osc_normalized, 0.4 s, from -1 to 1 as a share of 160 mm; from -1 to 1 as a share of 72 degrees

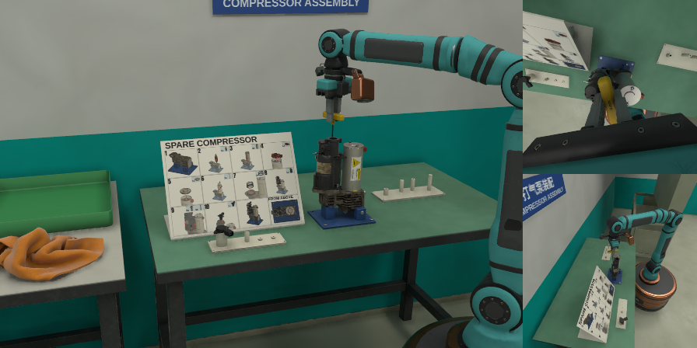R 565 242 1068, 0 0 -100, 24 -97 0, 17. Camera -814 1163 1444, 85 -42 -32, -44 -90 0

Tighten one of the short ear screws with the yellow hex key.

[-0.006, 0.003, -0.027, 0.000, 0.000, 0.000, 1.00]
